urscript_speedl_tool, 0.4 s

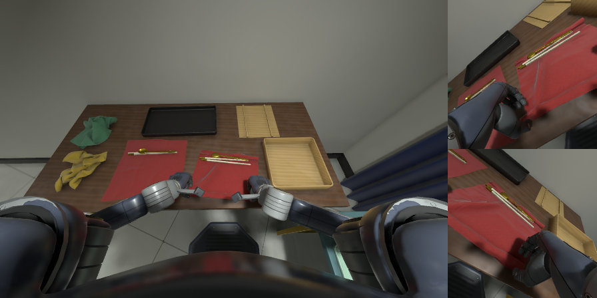R 114 624 180, -5 99 -12, 0 12 99, 31, tips 15 24 125, 21 70 125, 4 70 125, -13 71 122, -27 72 110. L -150 624 195, 5 99 -13, 0 -13 -99, 31, tips 15 -23 124, 21 -70 125, 4 -70 125, -12 -71 121, -28 -73 109. Base. Head 0 57. Camera 674, 0 84 54, 100 0 0

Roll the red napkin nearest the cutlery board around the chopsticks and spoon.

speedl(in_tool([0.002, 0.095, -0.048, -0.01, 0.00, 0.00]), a=5) # right
rq_move(174) # right
set_thumb([0.000, 0.000, 0.000]) # right
set_index([0.000, 0.000, 0.000]) # right
set_middle([0.000, 0.000, 0.000]) # right
set_ring([0.000, 0.000, 0.000]) # right
set_little([0.000, 0.000, 0.000]) # right
speedl(in_tool([0.027, -0.098, -0.041, 0.01, 0.00, 0.00]), a=5) # left
rq_move(172) # left
set_thumb([0.000, 0.000, 0.000]) # left
set_index([0.000, 0.000, 0.000]) # left
set_middle([0.000, 0.000, 0.000]) # left
set_ring([0.000, 0.000, 0.000]) # left
set_little([0.000, 0.000, 0.000]) # left
set_base([0.000, 0.000, 0.000])
set_head([0.00, 0.00])
